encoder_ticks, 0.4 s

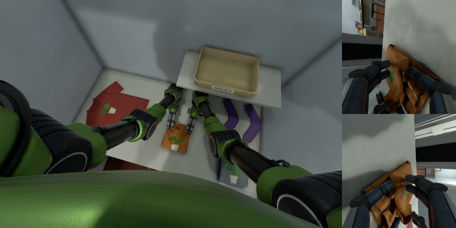R joints -18 22 46 7 -84 -154, 390 -48 52, -83 12 -54, -53 10 84, 24, tips 0 -20 144, 12 21 146, -12 21 146. L joints -18 25 42 4 -84 -162, 397 73 52, -85 2 -53, 53 3 -85, 33, tips 0 26 145, 12 -25 147, -12 -25 147. Torso joints 765. Base. Camera 92 11 967, 39 7 -92, 19 -98 0
1838,2302,2571,2129,1089,293,24,0,-20,144,12,21,146,-12,21,146,1841,2330,2524,2090,1091,203,33,0,26,145,12,-25,147,-12,-25,147,765,0,0,2048

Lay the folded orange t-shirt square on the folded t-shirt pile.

1826,2214,2748,2103,1082,314,67,0,-44,145,12,43,146,-12,43,146,1837,2232,2717,2078,1079,217,70,0,44,145,12,-43,147,-12,-43,147,765,0,0,2048
